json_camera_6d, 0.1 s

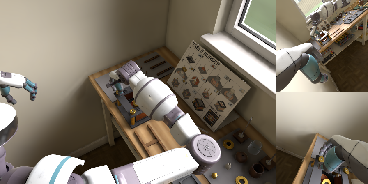R -104 -7 1295, 1 67 75, -42 -67 61, 28, tips 21 34 153, 34 83 155, 9 82 154. L -519 29 1105, 1 66 75, -93 28 -23, 58, tips 21 -19 153, 30 -97 154, 6 -97 155. Base. Camera 1100, 0 -66 -75
{"right": {"position": [-0.104, -0.007, 1.295], "rotation": [-0.909, 0.319, -0.269, -0.417, -0.675, 0.609], "gripper": 0.028, "thumb": [0.021, 0.034, 0.153], "index": [0.034, 0.083, 0.155], "middle": [0.009, 0.082, 0.154]}, "left": {"position": [-0.519, 0.029, 1.105], "rotation": [0.364, 0.700, -0.614, -0.931, 0.280, -0.234], "gripper": 0.058, "thumb": [0.021, -0.019, 0.153], "index": [0.030, -0.097, 0.154], "middle": [0.006, -0.097, 0.155]}, "base": [0.000, 0.000, 0.000]}

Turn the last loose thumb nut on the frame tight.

{"right": {"position": [-0.102, -0.009, 1.295], "rotation": [-0.693, 0.537, -0.481, -0.721, -0.519, 0.459], "gripper": 0.028, "thumb": [0.021, 0.034, 0.153], "index": [0.034, 0.083, 0.155], "middle": [0.009, 0.082, 0.154]}, "left": {"position": [-0.519, 0.029, 1.105], "rotation": [0.364, 0.700, -0.614, -0.931, 0.279, -0.234], "gripper": 0.058, "thumb": [0.022, -0.019, 0.153], "index": [0.030, -0.098, 0.155], "middle": [0.006, -0.097, 0.154]}, "base": [0.000, 0.000, 0.000]}
